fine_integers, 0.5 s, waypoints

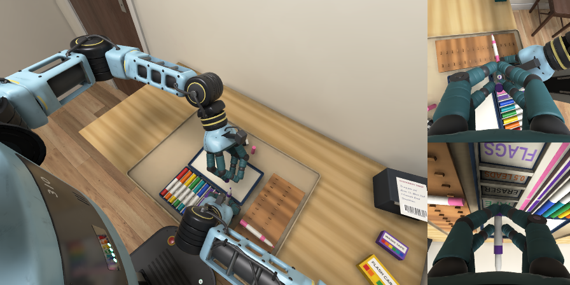R 349 -53 833, 49 16 -86, -30 95 0, 0, tips 19 -5 131, 19 8 131, -19 12 131, -19 -14 131. L 393 -36 960, -17 -62 -77, -98 6 16, 0, tips 19 4 131, 19 -9 130, -19 -12 131, -19 14 131. Base. Camera 225 -176 1431, 35 43 -83, 75 -67 -3
34884,-5327,83344,-3953,25744,1131,0,1858,-497,13073,1857,812,13066,-1857,1180,13100,-1857,-1418,13085,39283,-3586,95980,17639,-17786,4516,0,1857,440,13058,1857,-867,13017,-1857,-1218,13125,-1857,1369,13132,0,0,0

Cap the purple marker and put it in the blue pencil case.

34883,-5337,83348,-3951,25742,1132,43,1858,-286,12980,1857,436,12907,-1857,596,12918,-1857,-852,12911,38957,-5589,95161,17593,-17843,4362,50,1857,163,12975,1857,-509,12955,-1857,-696,12946,-1857,809,12953,-20,6,0
